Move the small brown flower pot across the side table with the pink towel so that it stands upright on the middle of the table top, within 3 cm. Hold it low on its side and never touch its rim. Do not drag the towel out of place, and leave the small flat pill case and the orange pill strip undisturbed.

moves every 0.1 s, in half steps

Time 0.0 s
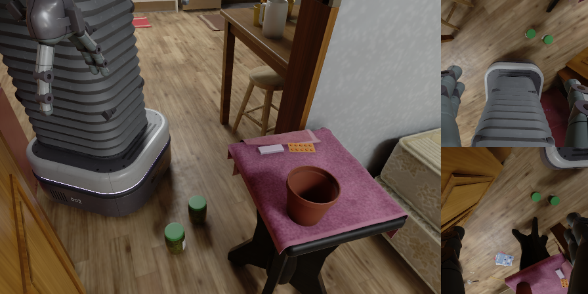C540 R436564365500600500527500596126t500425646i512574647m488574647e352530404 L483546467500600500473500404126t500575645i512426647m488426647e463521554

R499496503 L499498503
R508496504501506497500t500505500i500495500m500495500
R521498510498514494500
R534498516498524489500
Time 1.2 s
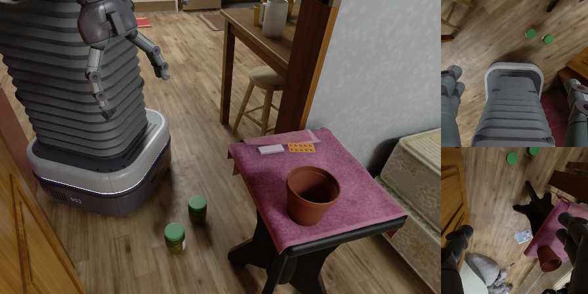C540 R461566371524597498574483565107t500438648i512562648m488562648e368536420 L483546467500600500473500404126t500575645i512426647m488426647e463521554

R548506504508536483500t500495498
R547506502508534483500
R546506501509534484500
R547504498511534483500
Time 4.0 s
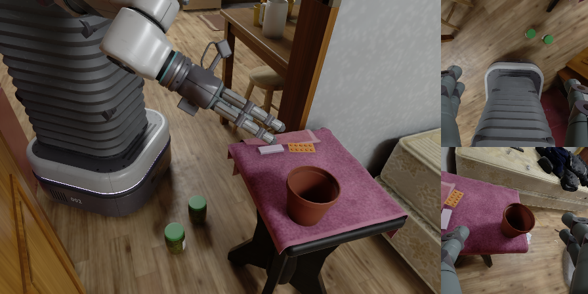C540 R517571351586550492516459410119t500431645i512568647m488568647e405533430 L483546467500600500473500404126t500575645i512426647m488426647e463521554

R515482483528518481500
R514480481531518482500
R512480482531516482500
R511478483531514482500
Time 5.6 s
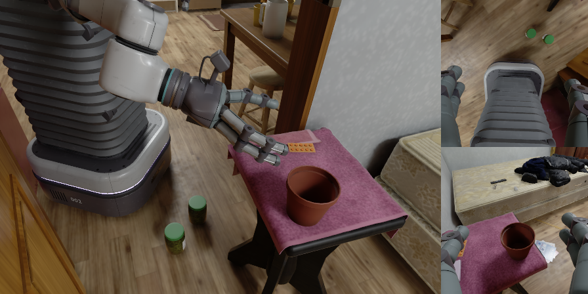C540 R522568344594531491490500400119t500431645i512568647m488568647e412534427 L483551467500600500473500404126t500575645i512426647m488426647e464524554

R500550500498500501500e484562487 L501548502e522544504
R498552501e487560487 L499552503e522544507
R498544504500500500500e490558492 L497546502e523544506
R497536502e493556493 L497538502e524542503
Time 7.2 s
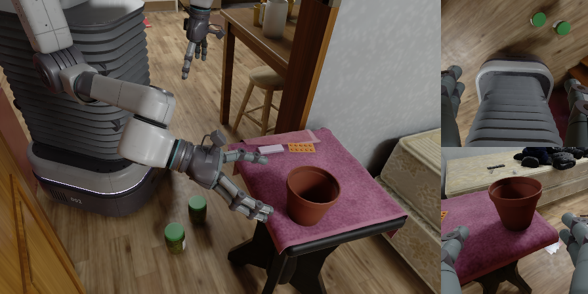C540 R522600344594532491490501401119t500431645i512568647m488568647e402582421 L481598467487599504473500404126t500575645i512426647m488426647e474570555

R498488501
hold
hold
hold
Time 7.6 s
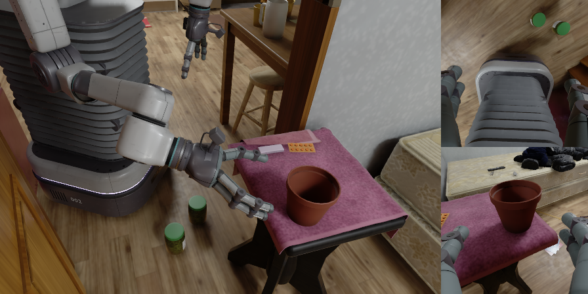C540 R522600344595531491490501400119t500431645i512568647m488568647e401582420 L481598468487599504473500404126t500575645i512426647m488426647e474569556

R513510498t500507500i500496500m500496500
R530520494
R550530493497500499500
R561534491i500497500m500497500
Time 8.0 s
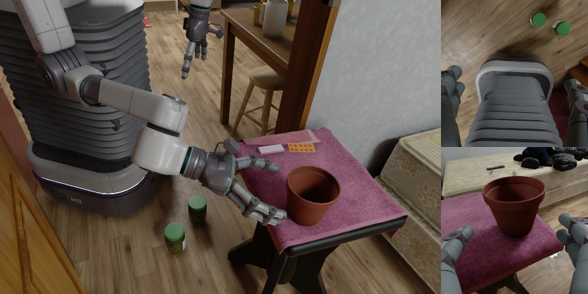C540 R530605343595531491490500400108t500438646i512563647m488563647e405581417 L481598467487599504473500404126t500575645i512426647m488426647e474569556

R564532491i500496500m500496500
R558526493t500501500
R545518496t500502500i500497500m500497500
R534510497500500500500t500503500i500496500m500497500
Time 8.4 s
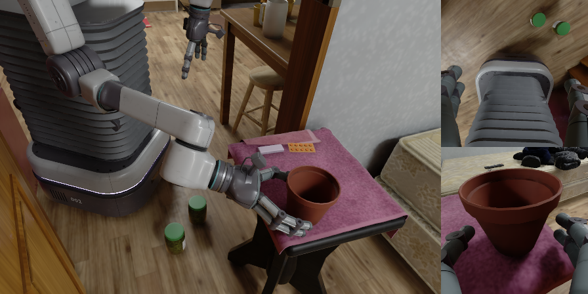C540 R541610341595531491490500400103t500440646i512560647m488560647e415579412 L481598467487599504473500404126t500575645i512426647m488426647e474569556

R521504498t500503500m500496500
R512502499t500503500i500496500
R504498502t500503500i500496500m500496500
Rm500496500
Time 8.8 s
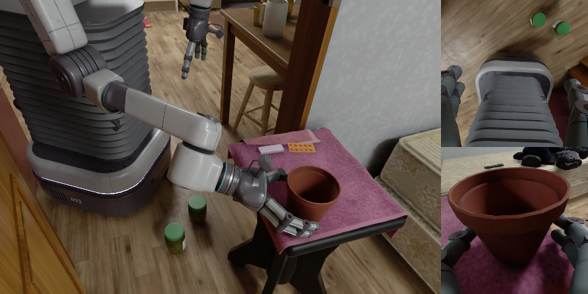C540 R544611341595531491490500400095t500443646i512555647m488556647e418579410 L481598467487599504473500404126t500575645i512426647m488426647e474569556

Rt500503500i500496500
R498498501t500503500i500496500m500496500
Rt500503500i500496500m500496500
Rt500503500i500496500m500496500
Rt500503500i500496500m500496500
Rt500503500i500496500m500496500
Rt500503500i500496500m500496500
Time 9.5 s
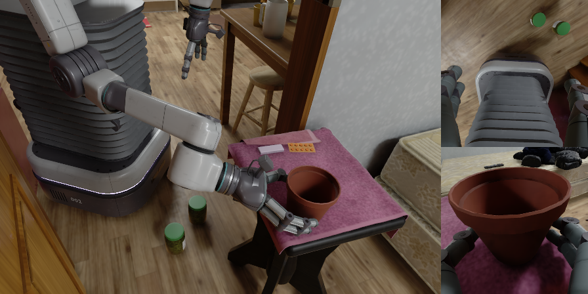C540 R544611341595531491490500400082t500449646i512548647m488548647e418579410 L481598468487599504473500404126t500575645i512426647m488426647e474569556

Rt500503500i500496500m500496500
Rt500504500i500496500m500496500
Rt500504500i500496500m500496500
Rt500504500i500495500m500495500
Rt500503500i500495500m500495500
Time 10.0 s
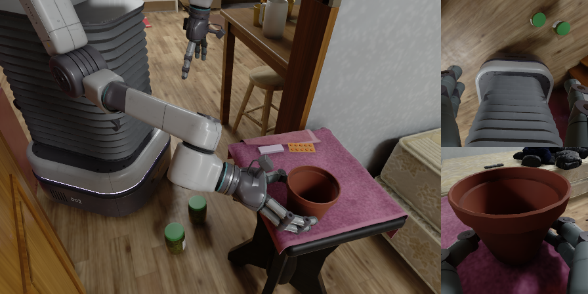C540 R544611341595531491490500400072t500453646i512543647m488543647e418579410 L481598467487599504473500404126t500575645i512426647m488426647e474569556

Rt500503500i500495500m500495500
Rt500503500i500501500m500495500
Rt500499500m500495500
Rm500499500
R499494503t500505500i500496500m500497500
R498492504t500510499i500492499m500494499
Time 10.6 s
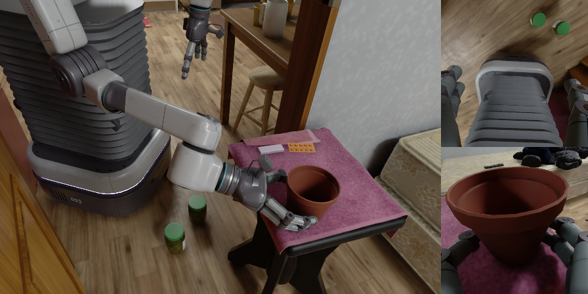C540 R544611341595531491490500400069t500454646i512542647m488538647e418579410 L481598467487599504473500404126t500575645i512426647m488426647e474569556

Rt500513499i500490499m500491499 L498498501
hold
Rt500512499i500490499m500489498
hold
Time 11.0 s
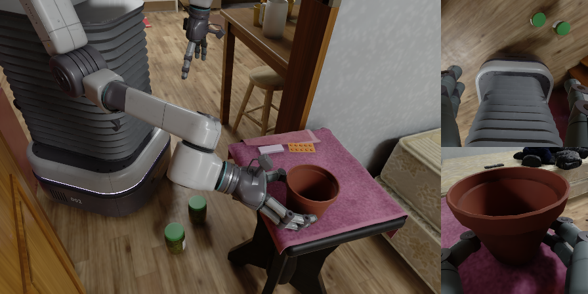C540 R544611341595531491490500400066t500456645i512541647m488537647e417579411 L481598467487599504473500404126t500575645i512426647m488426647e474569556

R499490503
R502482506
R509476521
R519472540
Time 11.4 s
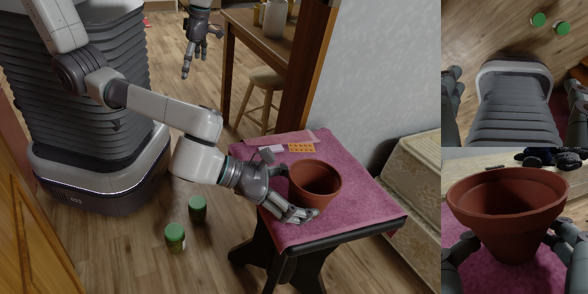C540 R545608344595531491490500400066t500456645i512540647m488537647e418579412 L481598467487599504473500404126t500575645i512426647m488426647e474569556

R531476561
R538484575
R540498579
R535508570
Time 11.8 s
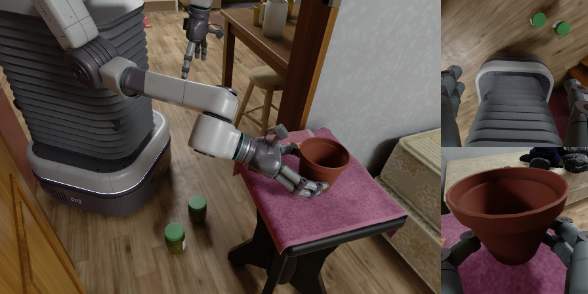C540 R553606359595531491490500400066t500456645i512540647m488537647e422578422 L481598468487599504473500404126t500575645i512426647m488426647e474569556

R526514553
R513516530
R503512512
R501506504
